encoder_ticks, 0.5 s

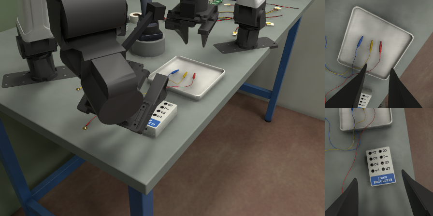R joints 14 31 82 83 61 58, 349 -110 948, -35 41 -84, 75 66 1, 75. L joints 57 11 96 73 90 18, 200 56 956, 0 -1 -100, 64 77 -1, 40. Camera 792 -233 1245, -76 27 -60, 33 95 1
2206,2404,2982,2992,2743,2707,75,2699,2170,3141,2876,3069,2250,40

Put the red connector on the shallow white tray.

2206,2404,2982,2992,2743,2707,75,2699,2170,3138,2882,3069,2250,39
